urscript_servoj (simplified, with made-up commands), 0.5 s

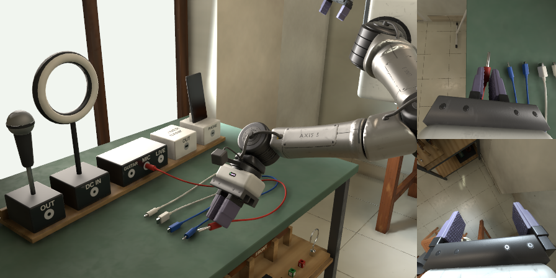R joints 37 113 -22 121 125 -71 138, 351 -448 359, 32 30 -90, 85 -51 13, 94. L joints 104 123 -125 120 24 -71 -95, 205 698 65, 16 68 -71, 94 -33 -11, 14. Torso joints 253. Base. Camera -155 1317 529, 49 -79 -38, -85 -53 0
right: servoj([0.6492, 1.9648, -0.3910, 2.1033, 2.1767, -1.2372, 2.4036])
right: rq_move(0)
left: servoj([1.8139, 2.1481, -2.1893, 2.0974, 0.4216, -1.2358, -1.6567])
left: rq_move(218)
set_torso([0.253])
set_base([0.000, 0.000, 0.0000])

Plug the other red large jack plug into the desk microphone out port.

right: servoj([0.6478, 1.9646, -0.3867, 2.1019, 2.1779, -1.2398, 2.4042])
left: servoj([1.7444, 1.9750, -2.1928, 1.9320, 0.3018, -1.0836, -1.8307])
left: rq_move(254)
set_torso([0.252])
set_base([0.000, 0.000, 0.0002])
